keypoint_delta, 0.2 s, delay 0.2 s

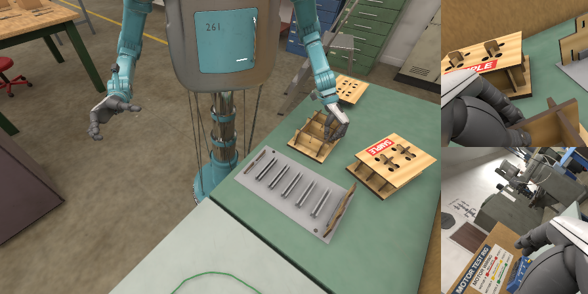R -274 360 421, 73 -16 -66, -66 4 -75, 96, tips 15 -12 123, 21 106 124, 4 106 125. L 426 634 612, -22 93 -31, -78 3 63, 2, tips 15 -39 125, 21 -55 126, 4 -56 125. Base. Camera 1587, -2 74 67, 100 2 0

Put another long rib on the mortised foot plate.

L500501500495500504505500496t500503500i500497500m500496500 B500500500
